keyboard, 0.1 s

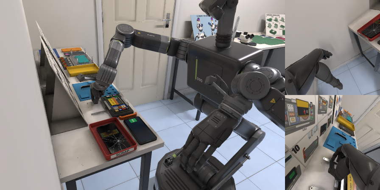R -211 528 843, -13 99 -5, -40 0 92, 0, tips 17 35 107, 19 53 108, 6 44 71, -10 40 63, -21 40 57. L 180 403 402, 0 100 0, 86 0 52, 96, tips 15 12 123, 21 -106 124, 4 -106 125, -13 -107 122, -28 -104 102. Base. Camera 1341, 3 49 87, 100 -6 0

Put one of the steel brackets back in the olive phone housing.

R> d1 r3
